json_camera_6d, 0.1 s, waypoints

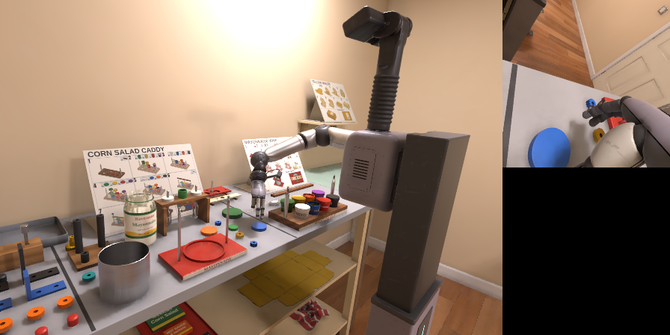R 31 165 1057, -6 97 23, -3 23 -97, 74, tips 13 -4 105, 20 83 105, 5 82 105, -8 34 55. Base. Camera 1317, 6 -97 -23
{"arm": {"position": [0.031, 0.165, 1.057], "rotation": [0.998, 0.063, -0.017, -0.031, 0.232, -0.972], "gripper": 0.074, "thumb": [0.013, -0.004, 0.105], "index": [0.020, 0.083, 0.105], "middle": [0.005, 0.082, 0.105], "ring": [-0.008, 0.034, 0.055]}, "base": [0.000, 0.000, 0.000]}

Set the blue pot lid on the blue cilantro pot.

{"arm": {"position": [0.031, 0.169, 1.058], "rotation": [0.998, 0.065, -0.022, -0.037, 0.232, -0.972], "gripper": 0.074, "thumb": [0.012, -0.004, 0.105], "index": [0.020, 0.082, 0.105], "middle": [0.005, 0.083, 0.105], "ring": [-0.008, 0.034, 0.055]}, "base": [0.000, 0.000, 0.000]}
